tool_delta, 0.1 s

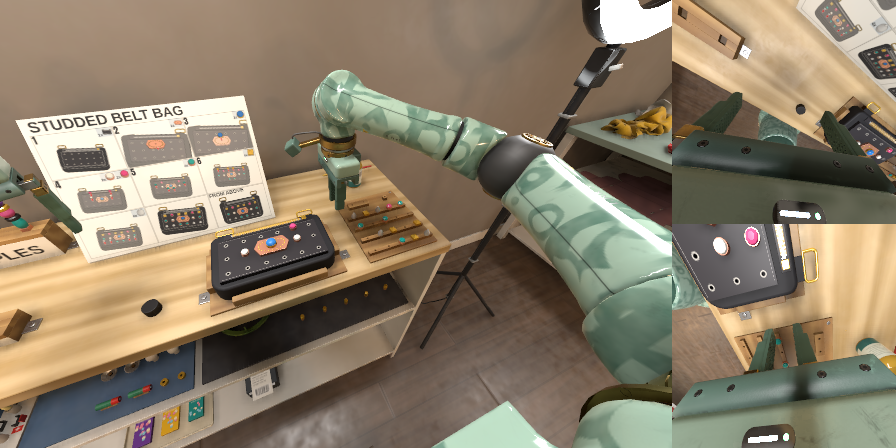R 2 340 429, -1 100 0, -37 0 93, 25. L -455 260 226, 0 100 0, 74 0 67, 110. Base. Camera 1280, 0 70 72, 100 0 0

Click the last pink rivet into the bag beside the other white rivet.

R450505500500500500500 L500500500 B500500500
